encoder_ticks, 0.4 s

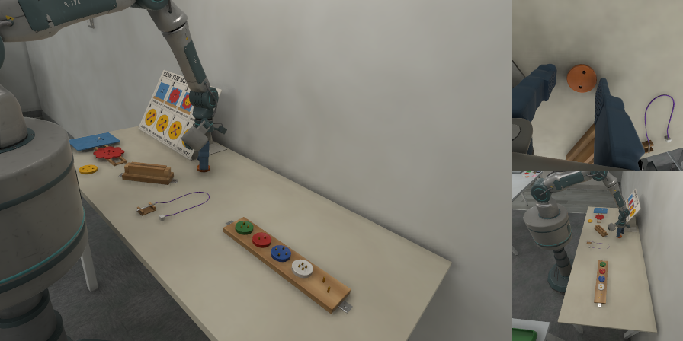R joints 3 67 83 -8 34 -130, 622 -47 28, -8 -8 -99, -71 -70 11, 63. Torso joints 338. Base. Camera -160 -710 552, 77 44 -46, 53 -84 9
2077,2814,2993,1953,2437,571,63,338,0,0,2048

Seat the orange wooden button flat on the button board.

2077,2832,2987,1949,2421,575,40,338,0,0,2048
